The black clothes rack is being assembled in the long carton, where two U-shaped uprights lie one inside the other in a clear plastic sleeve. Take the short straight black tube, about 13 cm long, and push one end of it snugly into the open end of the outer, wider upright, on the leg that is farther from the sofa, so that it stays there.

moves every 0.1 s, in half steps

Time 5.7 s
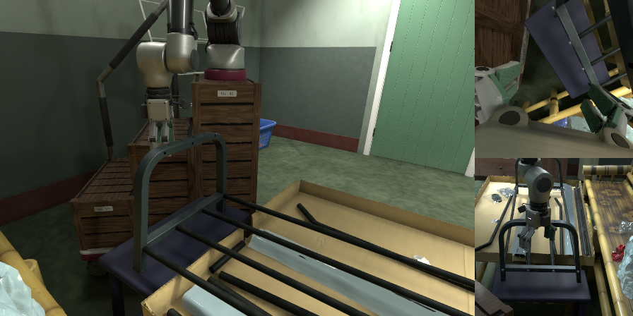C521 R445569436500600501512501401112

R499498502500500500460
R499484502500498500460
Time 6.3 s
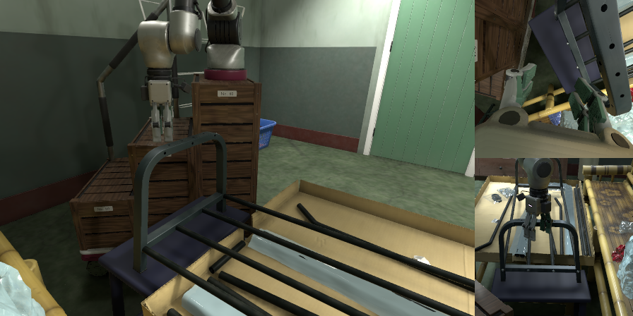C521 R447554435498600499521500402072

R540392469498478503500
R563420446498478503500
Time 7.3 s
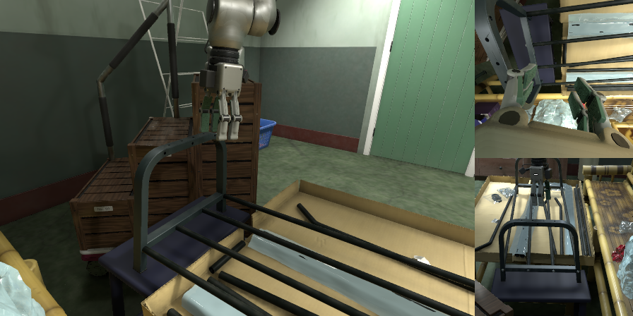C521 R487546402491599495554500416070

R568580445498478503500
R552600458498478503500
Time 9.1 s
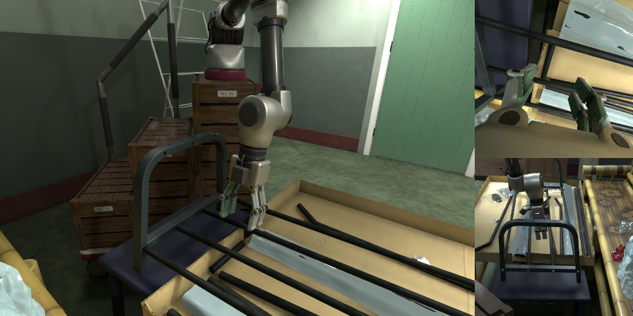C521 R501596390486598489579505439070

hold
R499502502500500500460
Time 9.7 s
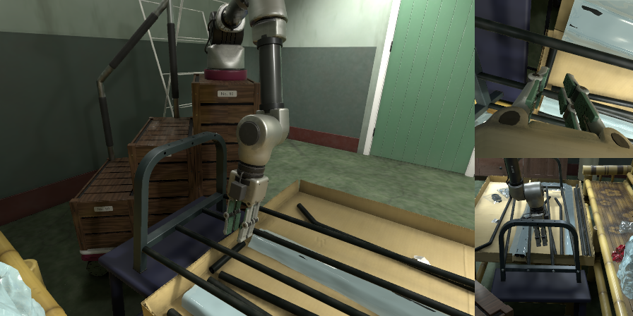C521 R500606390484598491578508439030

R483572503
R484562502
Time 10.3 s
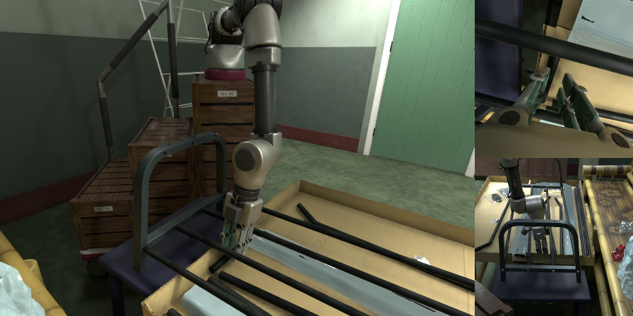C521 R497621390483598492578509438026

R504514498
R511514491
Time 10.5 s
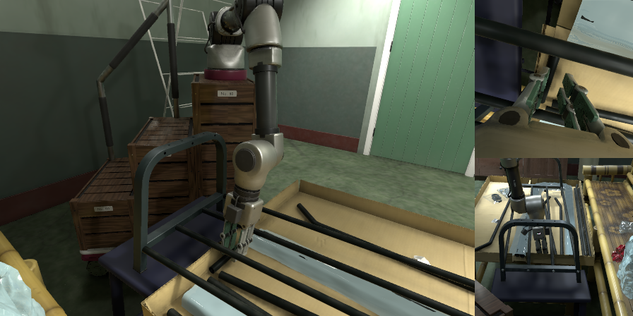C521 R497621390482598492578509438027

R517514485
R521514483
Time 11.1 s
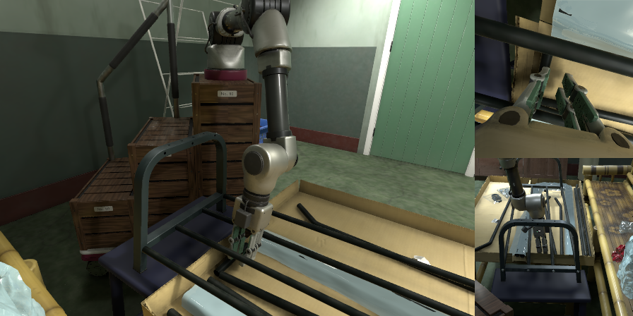C521 R502621387482598493578509438026

R481474514
R469478525
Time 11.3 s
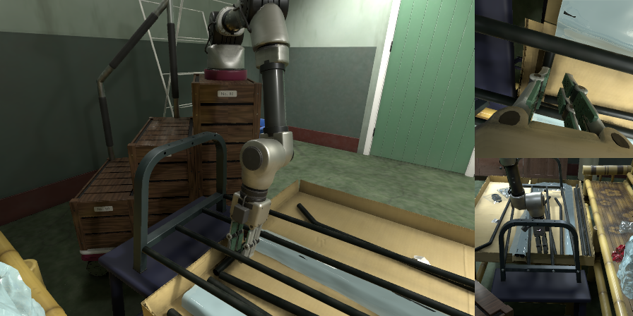C521 R500619388483598492578509438027

R472490524
R488494511
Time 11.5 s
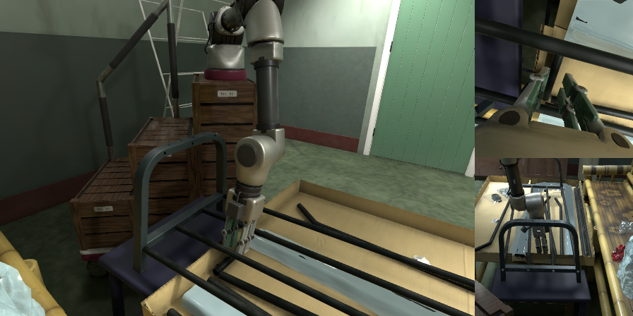C521 R498618390483598492578508438027

hold
hold
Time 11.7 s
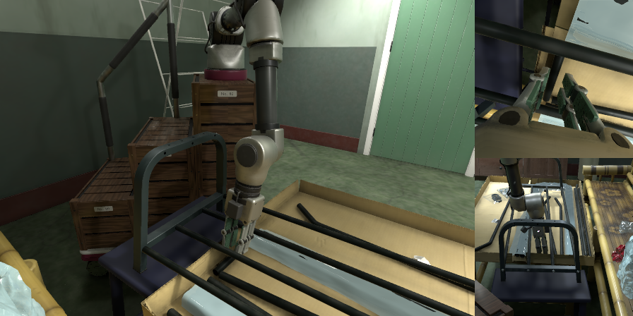C521 R498618390483598492578508438027

R494498498510500499500
R493502500520498499500
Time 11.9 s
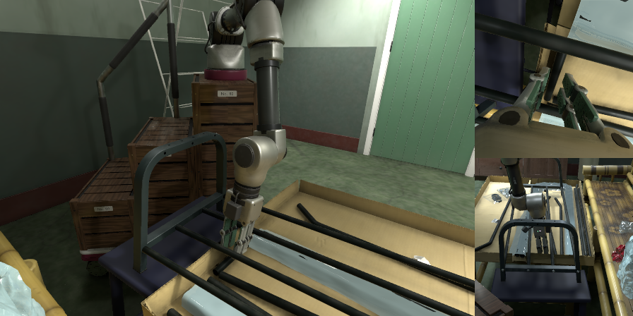C521 R497618390483598495578511439027

R498514503518498498500
R498524503
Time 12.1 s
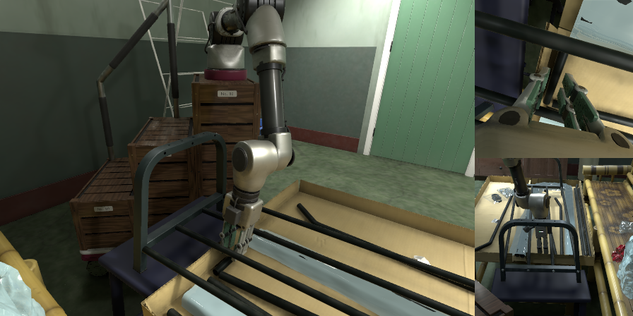C521 R497620390484599501579514440027

R496526502503500499500
R494522501
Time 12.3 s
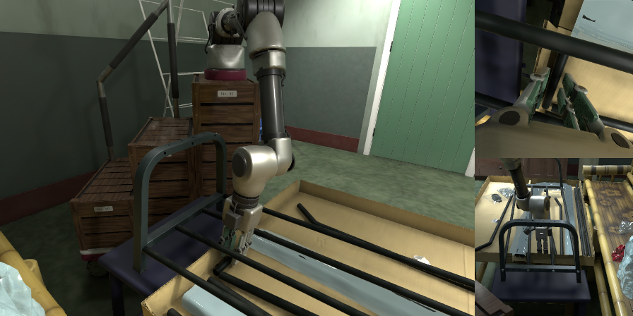C521 R497622390484599501579514440026

R493514503
R495506504
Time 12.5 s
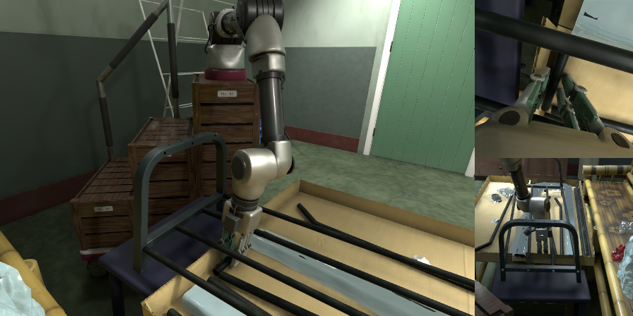C521 R497624390484599502579514440025

hold
R498500503500500500474
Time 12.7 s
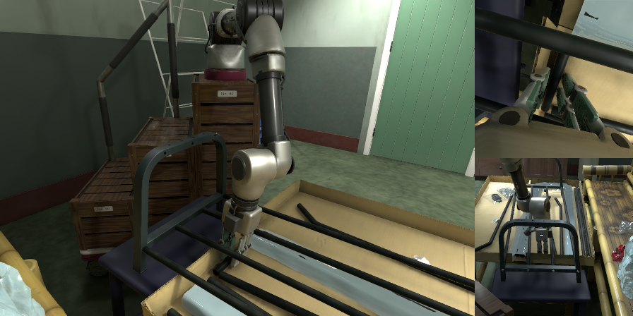C521 R497624390484599502579514440026

hold
hold
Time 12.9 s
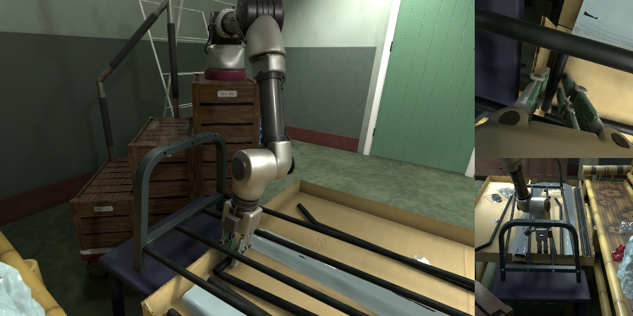C521 R497624390484599502579514440026

hold
hold
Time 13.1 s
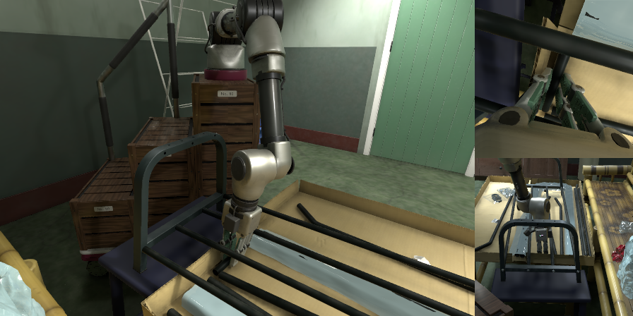C521 R496625390484599502579514440018

hold
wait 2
R504478505498510499500
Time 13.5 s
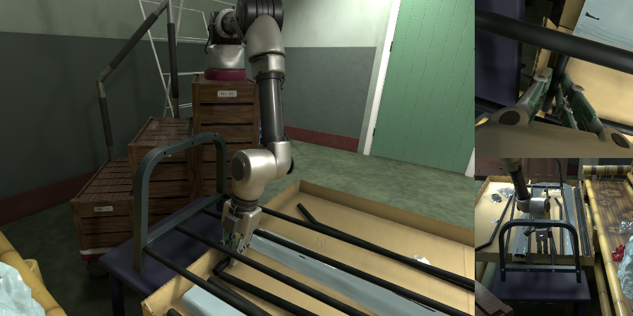C521 R496625390484599502579514440018

R513458506497520498500
R519456503494530494500
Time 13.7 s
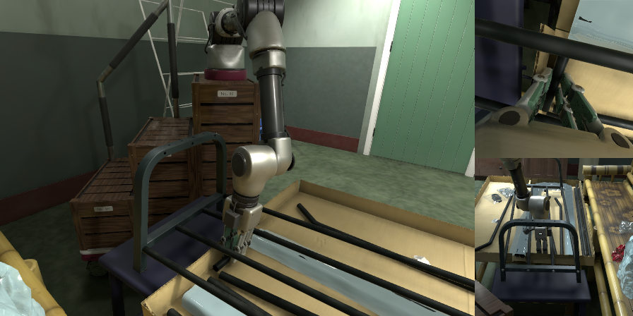C521 R498621391484599501575513435018

R522472500492536490500
R521486497489538491500
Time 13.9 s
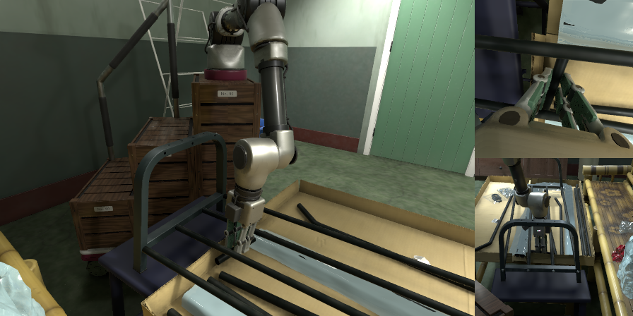C521 R500618391487599501566509426018

R519492493491538492500
R516494491492540494500
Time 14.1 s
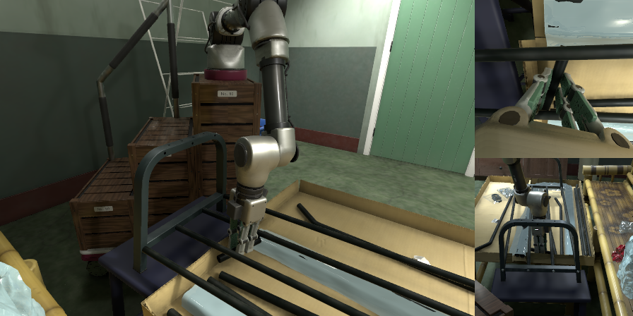C521 R502618390490599499556505417018

R514494490492540494500
R516494491493540496500
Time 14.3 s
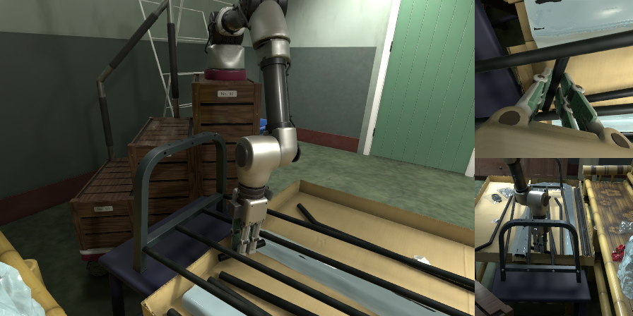C521 R503618389491600497543501410018

R513496492497540498500
R510496492500540500500
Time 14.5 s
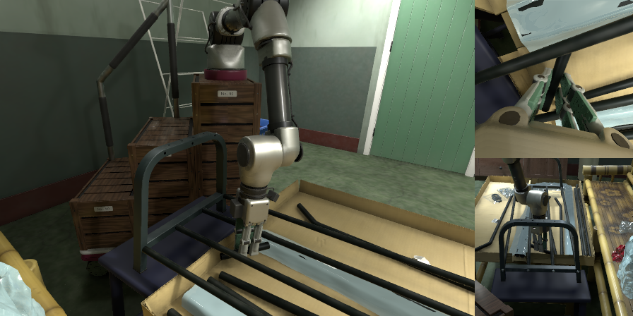C521 R505617388492600497530500405018

R507496493500540500500
R505496496501540498500
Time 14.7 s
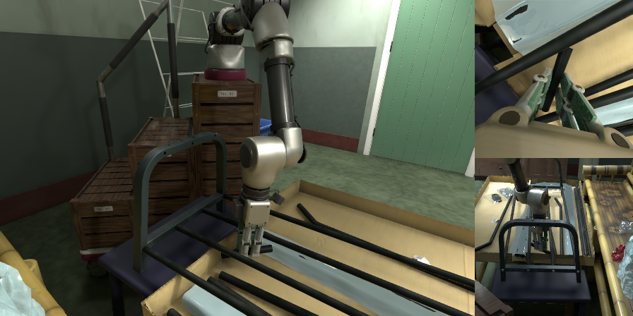C521 R506617387491600498520500402018

R503496499501540498500
R501496498500542500500
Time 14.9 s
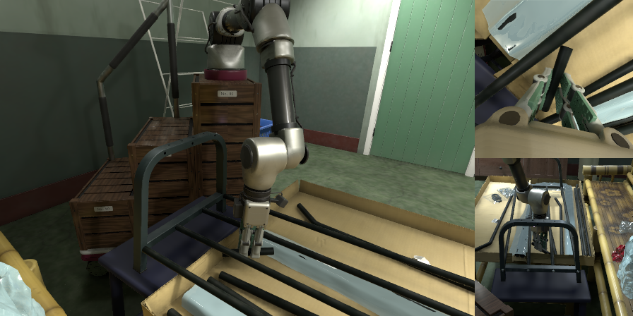C521 R506617387492600500502500400018

R501492498500542500500
R499486502500540500500
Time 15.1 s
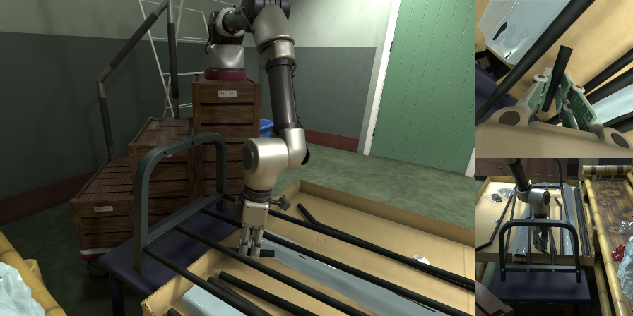C521 R507617386491600501487500401018

R497476505498540499500
R498466506498540499500
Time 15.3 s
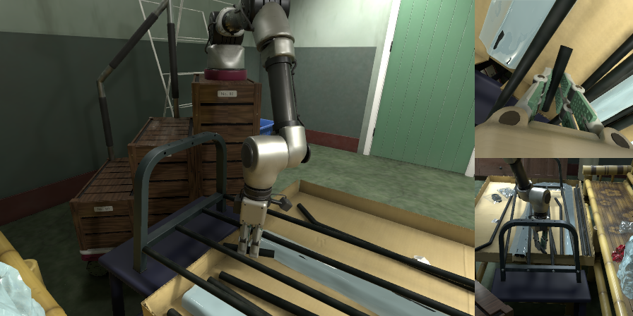C521 R507615387492600502473500404018

R499458509500540500500
R498450513502540501500
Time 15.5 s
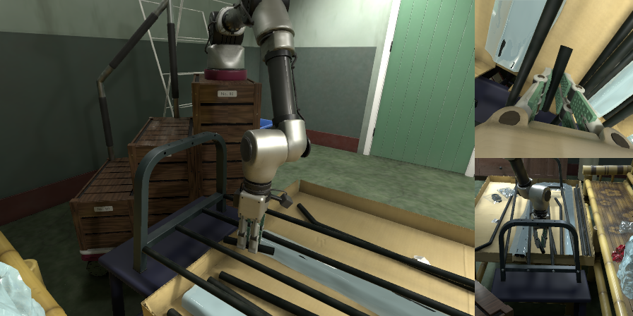C521 R507613387492600503463500407018

R497448522502540501500
R494450542500534500500
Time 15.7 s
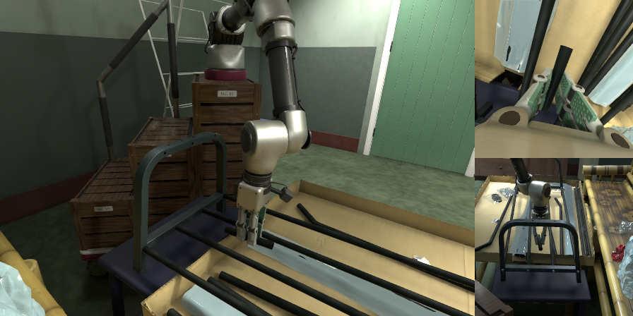C521 R506607389492600504447500415018

R493460565501526498500
R490472587501514498500
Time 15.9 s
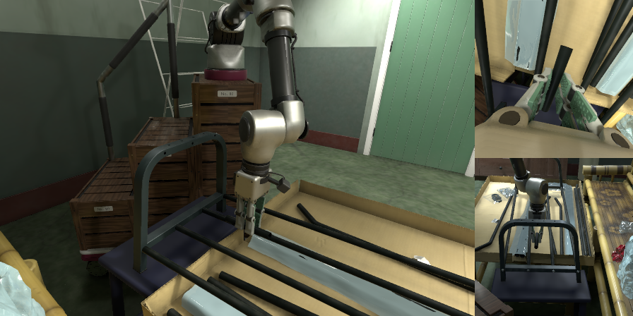C521 R506602395493600505439500421018

R489486603
R488498612505500496500
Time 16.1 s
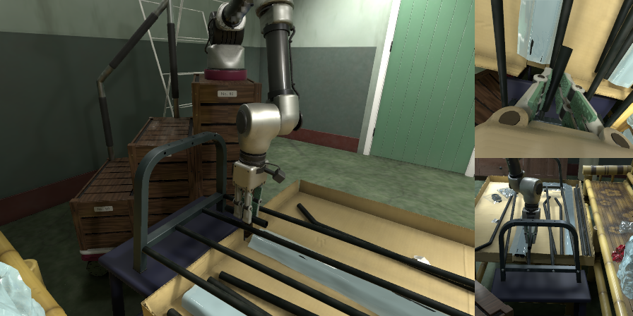C521 R505601405493600505437500422018

R486512611509500494500
R481536593510500492500
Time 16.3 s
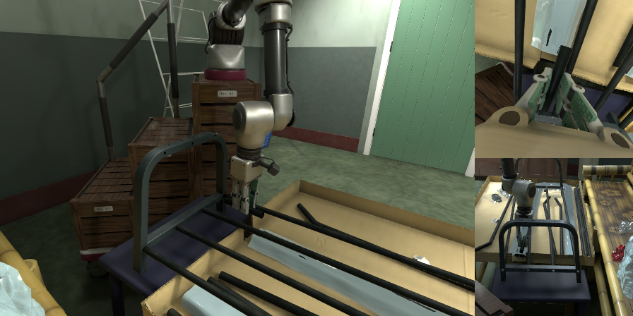C521 R503602417495600507437503422018

R478562572510500492500
R483588544
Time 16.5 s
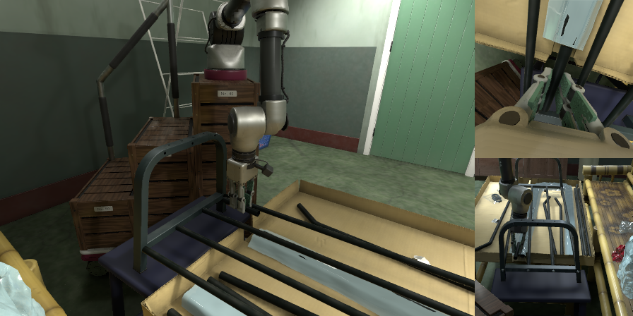C521 R501608424498599511437507423018

R493598522
R500574507
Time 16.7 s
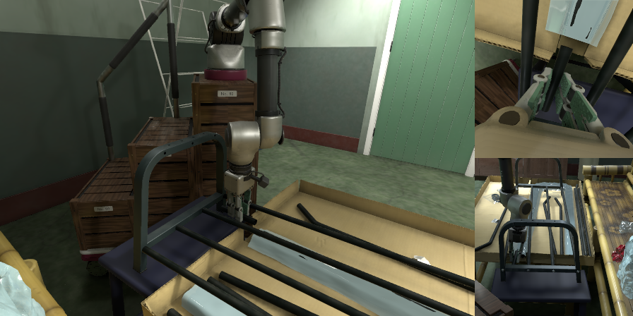C521 R500618427499599512437509423018

R501538503
R500512500
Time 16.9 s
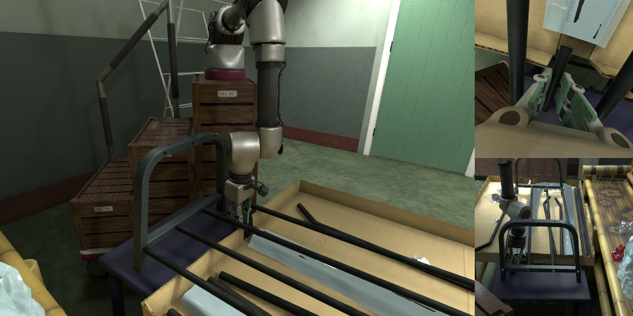C521 R501623427499599512437509423018

R500504500
R498500499
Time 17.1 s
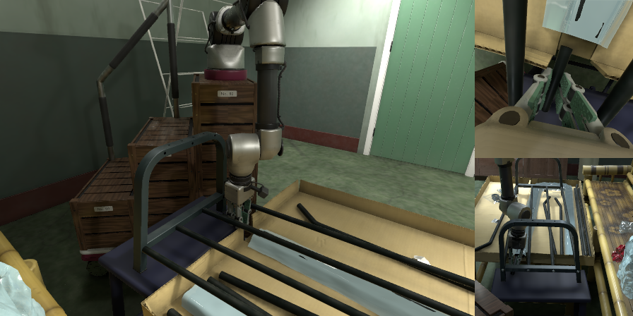C521 R501624427498599512437509423018

R498500499
hold
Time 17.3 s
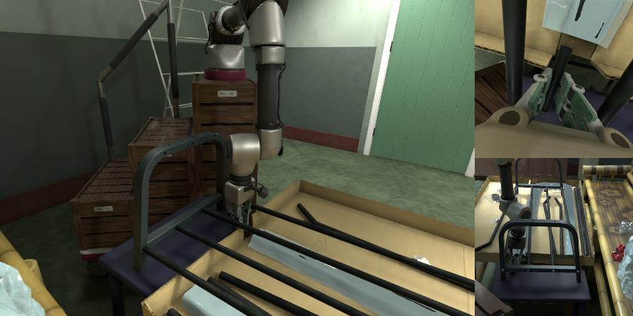C521 R500624427498599512437509423018

hold
R500500500498500499510
R500500500498500499508
hold
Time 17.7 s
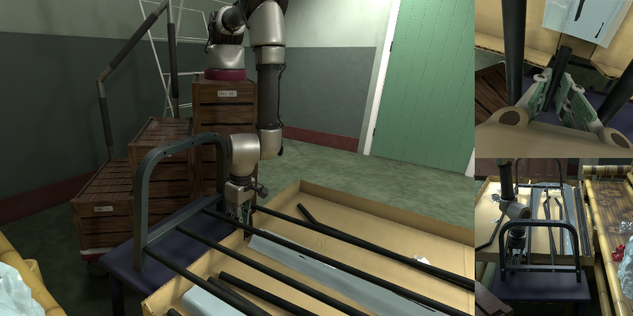C521 R500624427498599512437508423018

hold
hold
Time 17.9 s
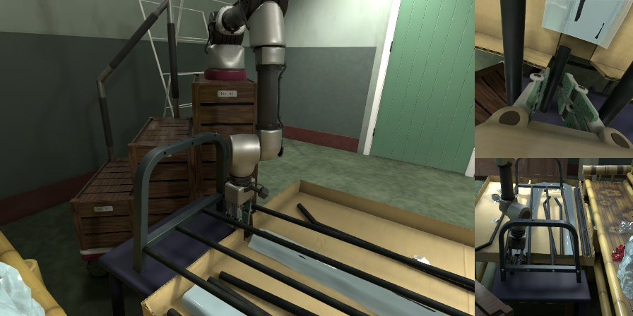C521 R501625427498599512437508423026

hold
R489496509502500501500
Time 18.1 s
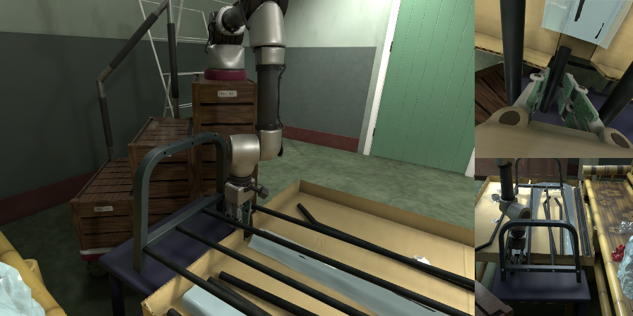C521 R501625427498599512437508423026

R473496523504500505500
R458496534507500507500
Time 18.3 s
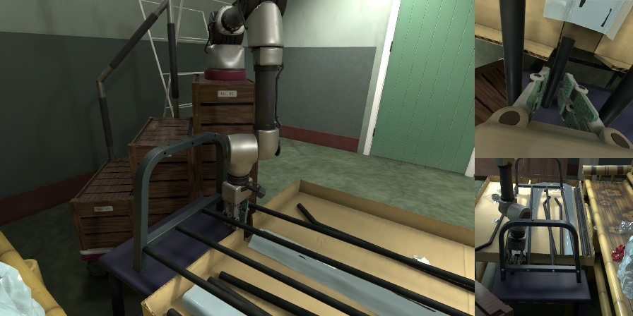C521 R497625430496599514437508423026

R453496538508498510500
R460496531506498509500
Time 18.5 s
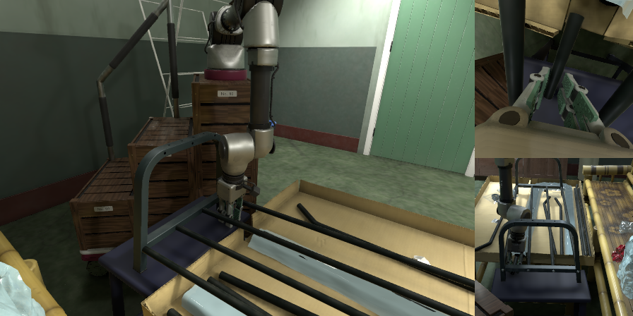C521 R493624433493598517437509423026

R476496522
R488498511
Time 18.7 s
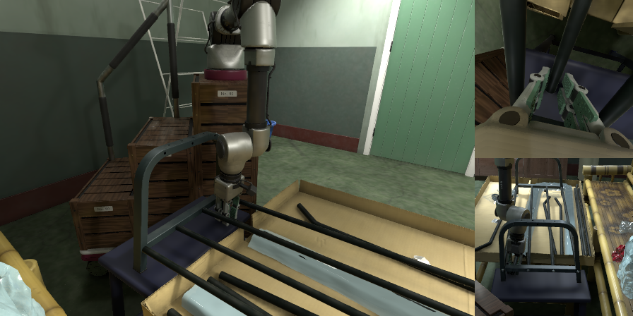C521 R491624435492598517437508423026

hold
hold
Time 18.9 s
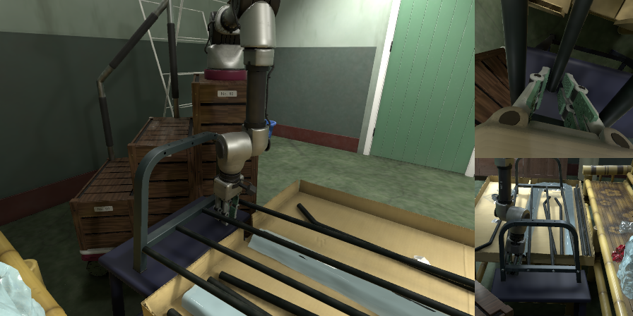C521 R490624435492598517437508423026

hold
R498498499500500500473
hold
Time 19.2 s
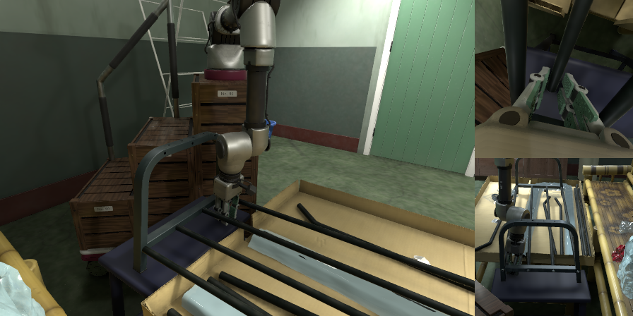C521 R490624435492598517437508423026

hold
R499498502
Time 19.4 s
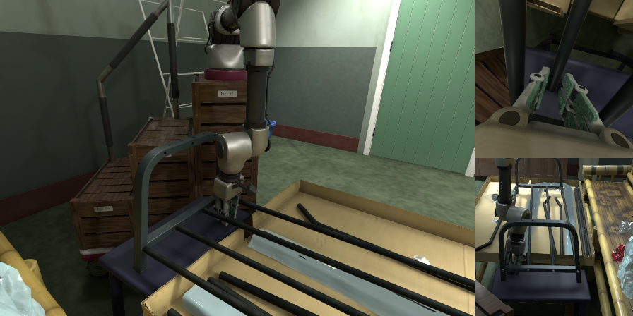C521 R490624435492598517437508423026

hold
hold
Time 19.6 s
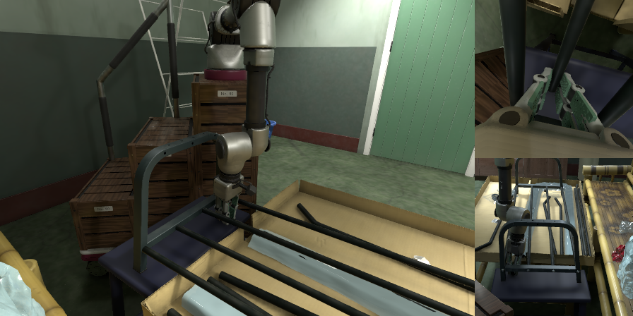C521 R490624435492598517437508423018

hold
hold
R504494501
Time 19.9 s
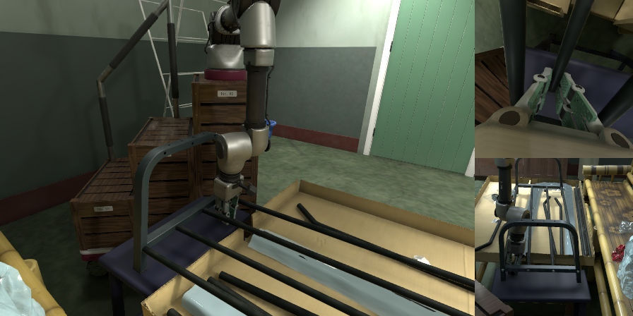C521 R490624435492598517437508423018

R507490500
R511490495
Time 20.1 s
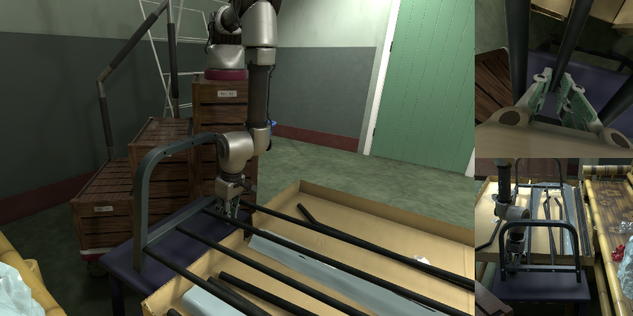C521 R491623435492598517437508423018

R509494494
R507498493
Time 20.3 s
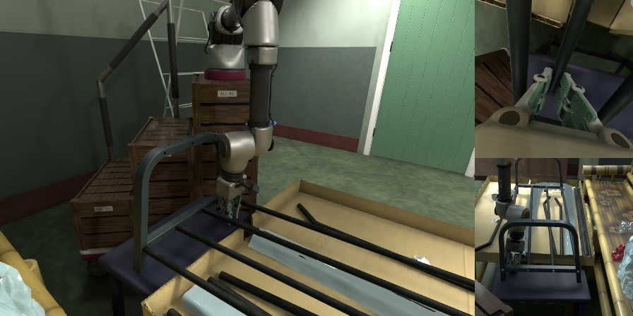C521 R492623434492598517437508423018

hold
R500496500
